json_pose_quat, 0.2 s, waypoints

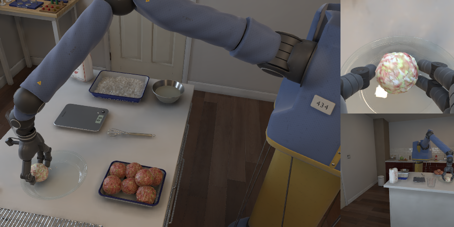R 672 -865 948, 1 0 -100, -91 -42 -1, 65, tips 0 -46 177, 15 42 178, -15 42 178. Base. Camera 1088 -60 1890, -67 -40 -62, -55 83 6
{"arm": {"position": [0.672, -0.865, 0.948], "rotation": [0.002, -0.843, 0.538, -0.004], "gripper": 0.065, "thumb": [0.000, -0.046, 0.177], "index": [0.015, 0.042, 0.178], "middle": [-0.015, 0.042, 0.178]}, "base": [0.000, 0.000, 0.000]}

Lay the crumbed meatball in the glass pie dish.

{"arm": {"position": [0.673, -0.865, 0.949], "rotation": [0.002, -0.842, 0.539, -0.002], "gripper": 0.080, "thumb": [0.000, -0.052, 0.177], "index": [0.015, 0.051, 0.178], "middle": [-0.015, 0.051, 0.178]}}
